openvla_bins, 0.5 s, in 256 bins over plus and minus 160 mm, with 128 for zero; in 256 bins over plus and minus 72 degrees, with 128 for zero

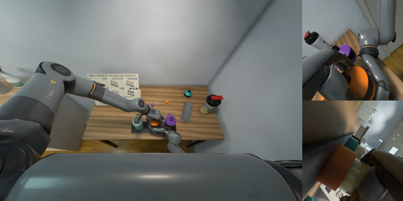R 4 167 813, -36 -71 60, -93 31 -19, 29, tips 18 11 122, 25 63 126, 6 50 124, -13 56 119. L 23 144 717, -1 53 85, -100 -4 1, 69, tips 17 -5 123, 27 -90 125, 6 -91 125, -13 -42 57. Base. Head 0 58. Camera 1650, 0 -53 -85

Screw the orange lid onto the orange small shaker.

128 128 128 128 128 128 39 128 128 128 128 128 128 128 128 128 128 128 128 127 128 129 127 179 209 142 128 127 128 128 128 128 128 128 128 128 128 128 128 128 128 128 128
